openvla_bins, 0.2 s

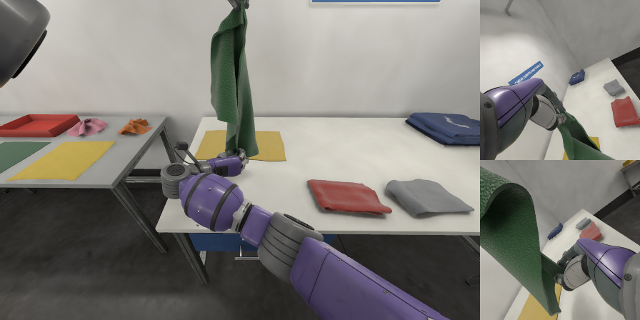R -13 -27 547, 22 -41 88, 97 14 -17, 1, tips 17 43 122, 22 58 125, 4 60 125, -12 55 122. L -3 -316 320, 31 63 72, -85 52 -8, 0, tips 16 -43 122, 21 -58 125, 4 -57 125, -13 -52 121. Base. Head 0 40. Camera 1288, 0 -76 -65

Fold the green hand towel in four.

130 128 128 126 128 125 0 128 128 128 128 128 128 128 128 128 128 128 128 126 129 128 128 128 128 0 128 128 128 128 128 128 128 128 128 128 128 128 128 128 128 128 128
